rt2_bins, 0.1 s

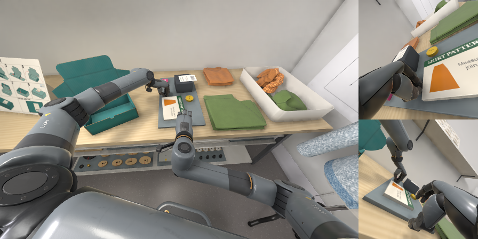R 488 94 864, 61 10 -79, 78 11 62, 54, tips 17 11 123, 27 82 125, 6 82 124, -16 83 121. L 719 257 827, 12 -9 -99, -73 67 -15, 0, tips 15 -45 121, 24 -51 124, 6 -51 124, -13 -51 121. Base. Camera 125 19 1321, 63 16 -76, 24 -97 0

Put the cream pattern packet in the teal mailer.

0 128 128 123 128 128 128 111 128 128 128 128 128 128 128 128 128 128 128 128 119 125 128 128 128 128 255 128 128 128 128 128 128 128 128 128 128 128 128 128 128 128
